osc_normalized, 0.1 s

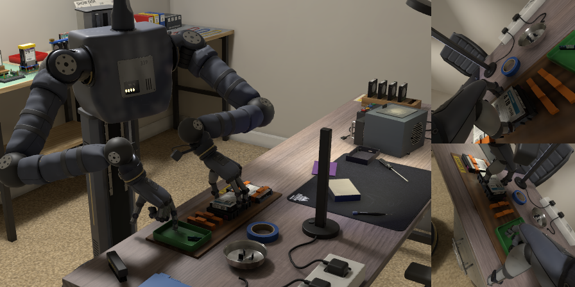R 484 -183 35, -9 -10 -99, 64 75 -14, 66, tips 15 -7 125, 15 105 123, 6 44 74, -10 40 66, -22 39 59. L 507 50 41, 2 15 -99, -95 -31 -6, 63, tips 15 -9 124, 23 -86 125, 7 -87 125, -10 -43 56, -22 -42 51. Base. Camera 1704 -905 798, -74 57 -36, 61 79 -1

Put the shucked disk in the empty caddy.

[0.000, 0.000, 0.000, 0.000, 0.000, 0.000, -0.41, 0.000, 0.000, 0.000, -0.006, 0.000, 0.003, 0.000, 0.000, 0.000, 0.000, 0.000, 0.000, 0.000, 0.000, 0.000, 0.000, -0.006, -0.005, 0.000, 0.000, 0.000, 0.00, 0.000, 0.000, 0.000, 0.000, 0.000, 0.000, 0.000, 0.000, 0.000, 0.000, 0.000, 0.000, 0.000, 0.000, 0.000, 0.000, 0.000, 0.000]
